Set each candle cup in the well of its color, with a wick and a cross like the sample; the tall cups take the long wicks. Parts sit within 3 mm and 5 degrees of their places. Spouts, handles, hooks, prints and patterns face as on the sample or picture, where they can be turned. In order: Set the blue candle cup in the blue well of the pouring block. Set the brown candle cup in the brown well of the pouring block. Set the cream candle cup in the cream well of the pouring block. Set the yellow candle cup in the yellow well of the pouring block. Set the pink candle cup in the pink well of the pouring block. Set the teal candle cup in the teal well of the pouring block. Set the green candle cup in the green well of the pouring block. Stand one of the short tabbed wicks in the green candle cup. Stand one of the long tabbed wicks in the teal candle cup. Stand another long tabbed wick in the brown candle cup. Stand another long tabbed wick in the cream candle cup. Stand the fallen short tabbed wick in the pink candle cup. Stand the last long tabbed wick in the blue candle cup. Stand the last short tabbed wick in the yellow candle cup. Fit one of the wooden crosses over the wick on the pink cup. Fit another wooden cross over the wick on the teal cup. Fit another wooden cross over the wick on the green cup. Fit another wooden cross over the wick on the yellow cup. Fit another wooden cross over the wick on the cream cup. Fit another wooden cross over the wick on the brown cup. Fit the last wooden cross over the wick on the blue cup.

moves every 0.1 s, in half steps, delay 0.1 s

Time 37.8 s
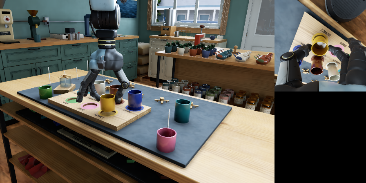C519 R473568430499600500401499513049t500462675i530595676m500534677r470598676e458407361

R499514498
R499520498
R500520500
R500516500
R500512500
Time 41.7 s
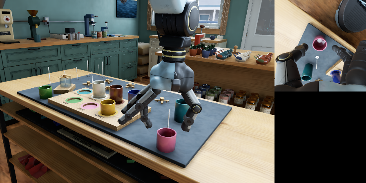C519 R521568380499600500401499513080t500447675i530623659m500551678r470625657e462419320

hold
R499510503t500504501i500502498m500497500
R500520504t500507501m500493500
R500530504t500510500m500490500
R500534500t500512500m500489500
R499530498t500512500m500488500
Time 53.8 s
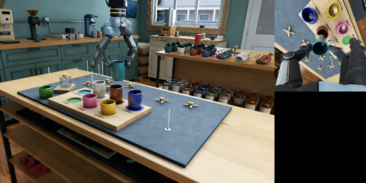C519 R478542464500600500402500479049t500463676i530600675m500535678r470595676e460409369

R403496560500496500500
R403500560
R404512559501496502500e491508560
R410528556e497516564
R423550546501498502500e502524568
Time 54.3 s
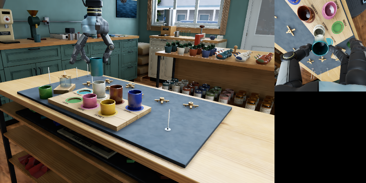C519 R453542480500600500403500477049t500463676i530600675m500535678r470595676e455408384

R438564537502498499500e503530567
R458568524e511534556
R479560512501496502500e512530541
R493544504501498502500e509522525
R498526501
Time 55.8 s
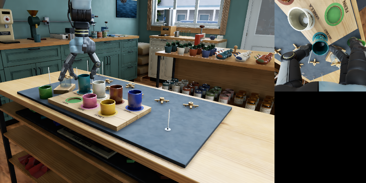C519 R439563488499600500403499475049t500463676i530600675m500535678r470595676e457418402

R499512498
hold
R500500500
R500500500
hold
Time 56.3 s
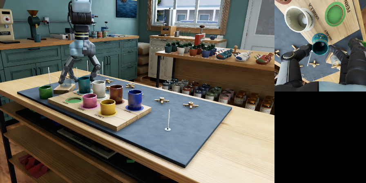C519 R439566488499600500403499475049t500463676i530600675m500535678r470595676e458419404

Rt500510498m500483496
R500502500t500503499m500494499
Rt500499500m500501500
hold
Rm500501500
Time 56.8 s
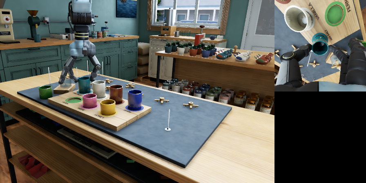C519 R439566488499600500403499475052t500461676i530600675m500536678r470595676e458419404

Rt500499500m500501500
R499498498t500497500m500503500
R499488498t500493500i500508495m500507500r500510495
R500476500t500488500i500514491m500509500r500517491
R496456500t500488500i500515490m500511500r500517490
R487444498500502500500t500492500i500514490r500516489
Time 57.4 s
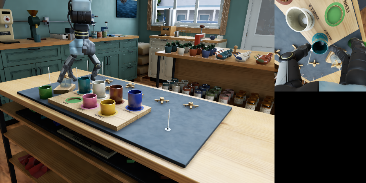C519 R439564487499600500403499475064t500455676i530606671m500543678r470603672e457418403

R460450490500504500500i500512491r500514490
R434470485500506500500i500509493
R411492481500506500500r500506495
R401508480498508501500i500502498
R397518476498508501500
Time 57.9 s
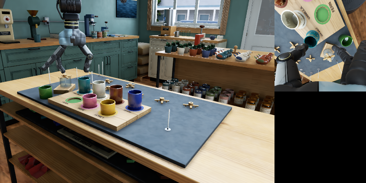C519 R427555485499600501402499478079t500448676i530624658m500550678r470623658e449409400

R398522477500508500500i500502498r500504497
R405526478500506500500
R416530481498506501500r500503497
R437536485r500501499e481510543
R457538490500504500500e490514540
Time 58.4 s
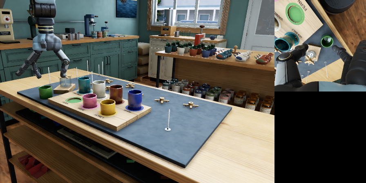C519 R402561480500600500401500485079t500448676i530623659m500550678r470625657e437406410

R478532494e496514530
R492522498e498510517
R498512501e501506506
Re501502502
hold
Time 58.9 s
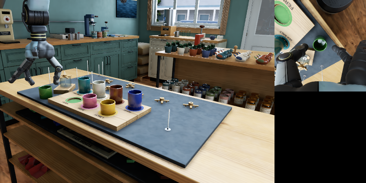C519 R396568479500600500401500487080t500448676i530623659m500550678r470625657e435408417

hold
hold
R499510503499500503500t500504500i500502498m500496500
R498520505t500507500m500493500
R498532505t500510500m500490500
R498534504t500512500m500489500
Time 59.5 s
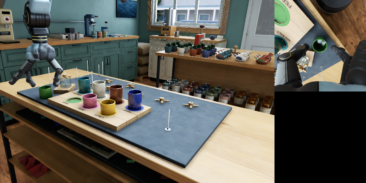C519 R396571479498600500401498487071t500451676i530622659m500546678r470625657e436410419

R498530501t500512500m500488500
R502520499t500502500m500497500
Rt500505499i500501499m500492498r500496504
Rt500509498i500497503m500485496r500493506
R500500500t500513497i500493506m500481495r500493506
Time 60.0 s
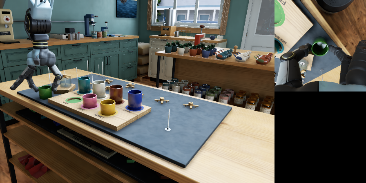C519 R395576479498600500401498487053t500460676i530621660m500536678r470623658e436414424

Ri500491507r500492506
Rt500515497i500492506m500480495r500492506
Ri500494505r500492506
R500498500i500495503r500492505
R500488500500502500500m500479495r500492505
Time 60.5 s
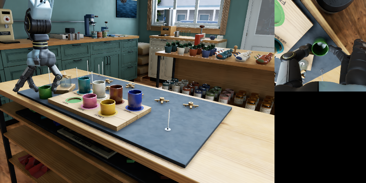C519 R395576479498600500401498487050t500462676i530611668m500535677r470611668e436414424

R502476499r500492505
R514458492500506500500r500492505
R532446484500510500500
R561452470500514500500
R582468458500516500500
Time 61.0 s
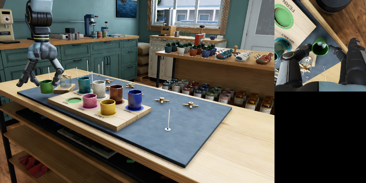C519 R400567477499600500400499492050t500462676i530602674m500536678r470600674e436409416

R594486451500518500500
R594494451500518500500
R591498453499516498500
R586500456499516498500
R572506464499514498500
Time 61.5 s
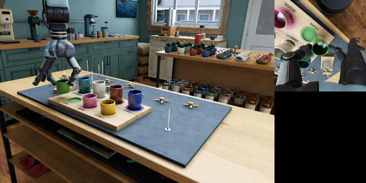C519 R423564465499600500400499507050t500462676i530602674m500536678r470600675e442403399

R553510472500510500500
R532514484500506500500
R516514491
R505510497
R500504500499500498500
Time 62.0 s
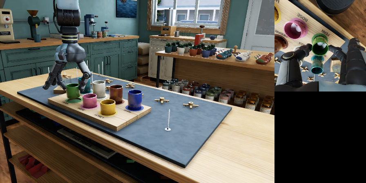C519 R433567460498600501401498513050t500462676i530602674m500536678r470600675e446404393

hold
hold
hold
R501506502
R501514502
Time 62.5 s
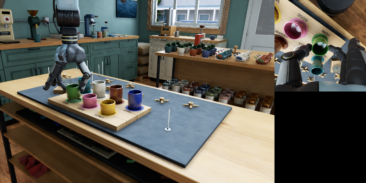C519 R433568460499600500401499513050t500462676i530602674m500536678r470600675e445404394

R501520502
R500518500
R500516500
R500512500
hold
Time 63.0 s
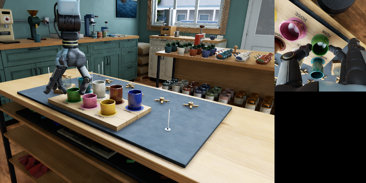C519 R433572460499600500401499514050t500462676i530602674m500536678r470600675e447406398

hold
hold
R500500500
Rt500510498i500505497m500484496
R500502500t500503499i500502499m500494499
Rt500499500i500501500m500501500
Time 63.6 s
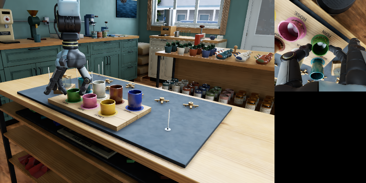C519 R433573461499600500401499513050t500462676i530603674m500536678r470600675e447407398

hold
Rm500501500
Rt500499500i500498501
R500498500t500497500i500503499m500503500r500505497
R500488500t500493500i500510494m500507500r500511493
R499474498t500489500i500513492m500510500r500517489e501490477
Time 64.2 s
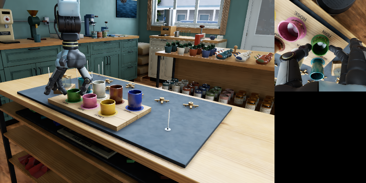C519 R433573461499600500401499513055t500459676i530602674m500538678r470600674e447407398

R499458498t500491500i500515488m500509500r500515490e496482465
R500450500i500511491r500513490e487476461
R500458500i500510491m500502500r500508493
R500472500t500499500i500506495r500505496
R500488500i500504497
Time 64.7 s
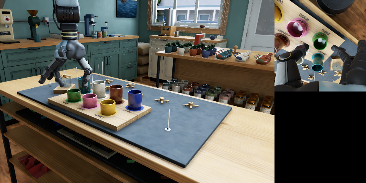C519 R433563460499600500401499513075t500450676i530620661m500548678r470619662e445402391

Rr500505496
Ri500501499
hold
R500498500t500502500m500498500r500501499
R501488502t500505500m500495500
